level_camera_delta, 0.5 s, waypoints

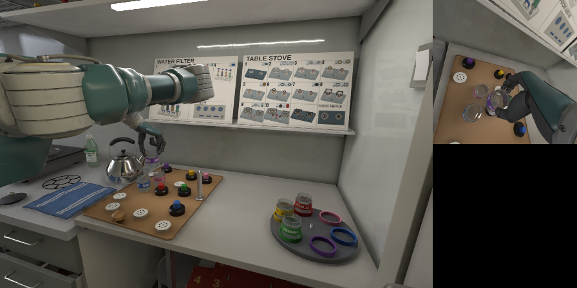R -266 267 834, 0 100 0, 77 0 64, 42, tips 15 17 124, 24 74 125, 6 74 125, -10 41 57, -21 40 52. Base. Camera 1303, 0 27 96, 100 0 0

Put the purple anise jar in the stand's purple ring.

R589510407499535500485t501518497i499491499m500491498r500502499l500501499 B500500500
